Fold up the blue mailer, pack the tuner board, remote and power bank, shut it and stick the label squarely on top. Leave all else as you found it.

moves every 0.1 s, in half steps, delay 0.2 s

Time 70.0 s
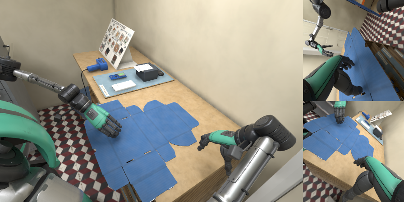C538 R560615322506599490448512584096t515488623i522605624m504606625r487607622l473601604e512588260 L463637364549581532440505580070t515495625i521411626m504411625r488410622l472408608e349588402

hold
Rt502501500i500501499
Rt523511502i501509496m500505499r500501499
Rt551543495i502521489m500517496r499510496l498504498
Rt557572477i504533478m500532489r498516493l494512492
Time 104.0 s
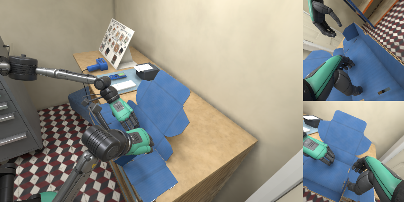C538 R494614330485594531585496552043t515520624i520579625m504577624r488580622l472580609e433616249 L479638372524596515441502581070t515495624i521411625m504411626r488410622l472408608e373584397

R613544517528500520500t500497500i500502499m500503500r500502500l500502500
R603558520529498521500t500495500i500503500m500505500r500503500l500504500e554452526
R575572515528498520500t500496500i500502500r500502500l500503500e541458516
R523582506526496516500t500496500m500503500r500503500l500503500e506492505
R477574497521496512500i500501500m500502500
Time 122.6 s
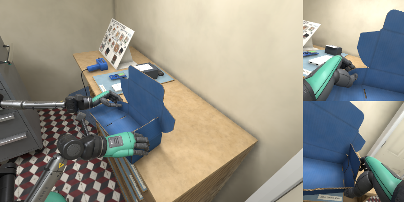C538 R491621333531590530589461525079t515500624i521596626m504593625r488589622l472591609e418623243 L469631401588545485465542416000t517457622i521443624m504449625r487450622l472447609e334616376

R503492500505488491500t500497500i500501500m500504500r500507500l500506498
R503490500506484489500t500493500i500506500m500507500r500510500l500508496
R502490501508484491500t501498500i500503500m500503500r500504500l500503498 Lt498473486i498522489
R502490501508484491500t501495499i501507498m500507500r500507500l500505497
R503490500506484492500m500504500r500503500l500502499
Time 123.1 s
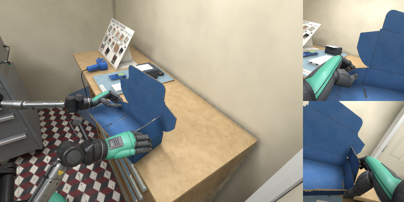C538 R492619333535586537583453531094t515492624i520602625m504600625r487601622l472600604e418622237 L469631401588545485465542416000t517457622i522443624m504449625r487450622l472447609e334616376

R507498501502486504500t500496499i501508497m500504500r500504499
R509506502496490515500t500499500m500501500
R512510505491492521500t500499500i501507497m500501500r500502500l500502499
R510510503491494521500i501506498 Lt497473485
R507506501493496515500
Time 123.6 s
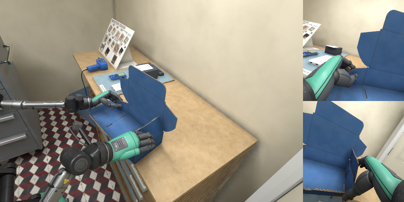C538 R493620334526588540581458540096t515488623i521605624m504605625r487606621l472603603e424619234 L469631401588545485465542416000t517457622i522443624m504449625r487450622l472447609e334616376

hold
hold
Ri501499500
R502500501501498498500i500497501r500498500l500499501
R505498504503488497500t500506502i500493503m500498500
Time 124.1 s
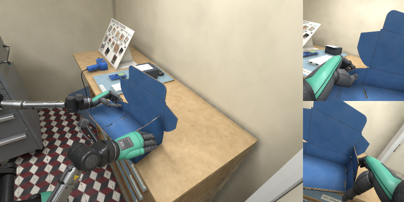C538 R494620334520591538583464542096t515488623i521610623m504605625r487607622l472604602e427618235 L469631401588545485465542416000t517457622i522443624m504449625r487450622l472447609e334616376

R508498506504480495500t500511503i500491503m500496500r500493500l500495503
R509498508505484494500t500513503i500491503 Lt496473485i498522488
R508500506505492494500t500510502
R503500505505498494500t500509502i500493502m500496500r500496500l500497501
R502500504504498495500i501493502m500496500
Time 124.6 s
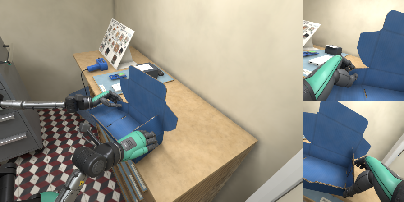C538 R496620335519588542577459549088t516498626i520602625m504602625r487599622l472599605e430617232 L469631401588545485465542416000t516457622i520444624m504449625r487450622l472447609e334616376

R503502505504498495500t499506501
R505502504505498494500
R503502505505500494500 Lt496474486i501521489
R505502504504500495500
hold
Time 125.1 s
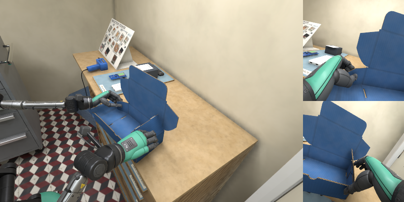C538 R497620336523586546575454548080t515503627i520598627m504598625r487596622l472597606e428617231 L469631401588545485465542416000t516457622i519443624m504449625r487450622l472447609e334616376

hold
Rl500500501
hold
R499500502500498497500
R499504504499492494500
R499508507499486492500
R501510508498484490500
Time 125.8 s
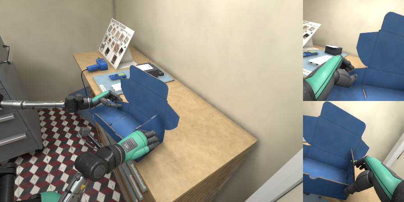C538 R497620337524585547573452549080t515503627i520598627m504598625r487596622l472597606e428617231 L469631401588545485465542416000t516457622i518443624m504449625r487450622l472447609e334616376

R498510509491484492500
R497510510479486493500
R495508512473488496500t500499499i501498500
R494506513466490498500
R496506515463490498500t500498499r500499500
